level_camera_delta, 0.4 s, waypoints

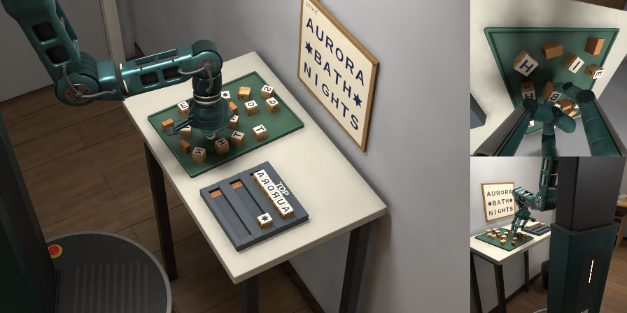R -84 1307 1252, 1 92 39, 0 -39 92, 32, tips 0 30 107, 18 11 157, -19 11 158. Base. Camera 1357, -2 74 67, 100 2 0

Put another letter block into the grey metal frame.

R511476463505550490485t500500500i489493496m512493496 B500500500
